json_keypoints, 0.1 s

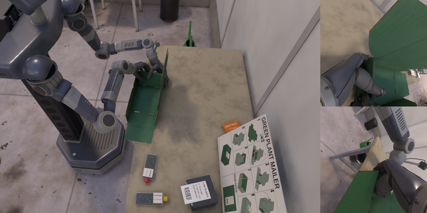R 438 108 49, 50 -4 -86, 8 100 0, 29, tips 13 25 123, 21 68 125, 4 71 125, -12 67 122, -28 69 109. L 520 79 53, -17 -95 -28, -88 1 48, 96, tips 20 10 122, 23 -100 126, 7 -106 126, -10 -40 66, -21 -39 59. Base. Camera 592 -809 1119, -3 55 -83, 100 8 1
{"right": {"points": [378.0, 112.5, 152.7, 436.2, 83.1, 49.1, 440.2, 132.1, 49.0], "thumb": [13.5, 25.4, 123.4], "index": [20.8, 68.5, 125.0], "middle": [3.9, 70.6, 125.1], "ring": [-12.3, 67.2, 121.8], "little": [-27.9, 68.9, 109.5]}, "left": {"points": [540.2, 192.0, 86.8, 469.2, 79.4, 81.0, 571.2, 77.7, 25.7], "thumb": [20.4, 9.7, 122.5], "index": [23.1, -99.6, 126.0], "middle": [6.7, -106.1, 125.5], "ring": [-9.9, -40.3, 66.3], "little": [-21.2, -39.2, 59.4]}, "base": [0.0, 0.0, 0.000]}

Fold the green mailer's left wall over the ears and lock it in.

{"right": {"points": [378.5, 115.4, 148.4, 436.6, 89.3, 44.4, 440.1, 131.9, 44.5], "thumb": [15.4, 30.4, 123.4], "index": [20.8, 65.5, 125.0], "middle": [3.9, 68.6, 125.1], "ring": [-12.3, 65.2, 121.8], "little": [-27.9, 66.9, 109.5]}, "left": {"points": [539.6, 191.2, 83.5, 469.2, 78.8, 77.5, 569.4, 76.3, 24.0], "thumb": [11.6, 7.1, 122.6], "index": [22.5, -97.9, 125.9], "middle": [6.7, -106.0, 125.5], "ring": [-9.7, -40.3, 66.2], "little": [-20.9, -39.2, 59.3]}, "base": [0.0, 0.1, 0.000]}
